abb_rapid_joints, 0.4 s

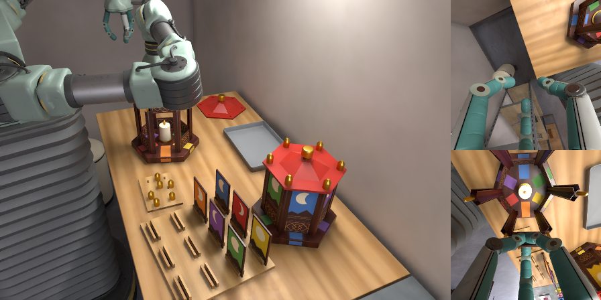R joints 97 38 -81 118 -124 127 -86, 416 -161 210, -1 -4 -100, 53 -85 3, 0, tips 0 -7 146, 6 2 146, -9 5 146. L joints 114 45 -93 107 -111 122 -69, 450 222 283, 0 0 -100, 0 -100 0, 43, tips 0 30 147, 25 -15 147, -25 -15 147. Torso joints 353. Base. Camera 60 -1008 713, 46 66 -60, 83 -55 4
T_ROB_R: MoveAbsJ [96.6,37.8,-80.7,118.0,-124.3,127.2,-85.9], vmax, fine, tool0;
T_ROB_R: g_MoveTo 0.0;
T_ROB_R: Set_thumb [0.0,-7.0,145.7];
T_ROB_R: Set_index [5.6,1.5,145.8];
T_ROB_R: Set_middle [-8.8,5.4,146.2];
T_ROB_L: MoveAbsJ [114.2,44.7,-93.2,106.8,-111.4,121.6,-68.7], vmax, fine, tool0;
T_ROB_L: g_MoveTo 43.4;
T_ROB_L: Set_thumb [0.0,30.2,146.8];
T_ROB_L: Set_index [25.5,-14.7,146.9];
T_ROB_L: Set_middle [-25.5,-14.7,146.9];
Set_torso [353.5];
Set_base [0.0,0.0,0.0];

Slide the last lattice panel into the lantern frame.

T_ROB_R: MoveAbsJ [98.5,37.4,-79.5,117.0,-123.5,129.6,-87.4], vmax, fine, tool0;
T_ROB_R: g_MoveTo 6.8;
T_ROB_R: Set_thumb [0.0,6.1,137.7];
T_ROB_R: Set_index [-12.4,-7.4,132.8];
T_ROB_R: Set_middle [10.3,-6.3,133.2];
T_ROB_L: MoveAbsJ [114.4,44.7,-93.2,106.8,-111.3,121.7,-68.7], vmax, fine, tool0;
T_ROB_L: g_MoveTo 43.6;
T_ROB_L: Set_index [25.7,-15.0,147.0];
T_ROB_L: Set_middle [-25.8,-14.9,147.0];
Set_torso [352.6];
Set_base [0.0,-0.1,0.0];
